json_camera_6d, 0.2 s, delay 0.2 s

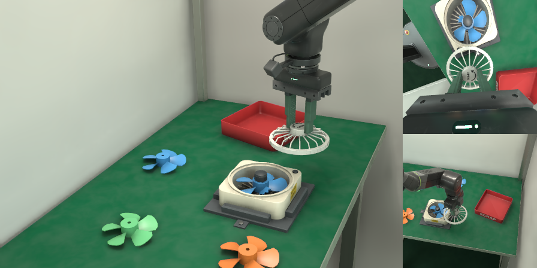R 206 -20 1071, 4 90 43, -71 -28 65, 34. Camera 584, -5 -90 -43
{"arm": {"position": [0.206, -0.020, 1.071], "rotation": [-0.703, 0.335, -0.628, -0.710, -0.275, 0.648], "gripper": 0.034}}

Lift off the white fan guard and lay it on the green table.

{"arm": {"position": [0.255, -0.033, 1.115], "rotation": [-0.997, 0.018, 0.071, 0.056, -0.440, 0.896], "gripper": 0.000}}
